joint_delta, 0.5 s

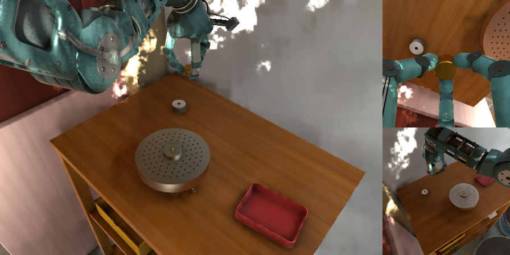R joints -21 40 63 -17 -66 -153, 624 179 206, 0 0 -100, -100 7 0, 24, tips 0 -21 152, 17 10 152, -17 10 152. Torso joints 841. Camera 152 -213 583, 57 46 -68, 64 -77 0

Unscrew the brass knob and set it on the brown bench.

R500499511501492497485t500513494i483489490m517490490 T475
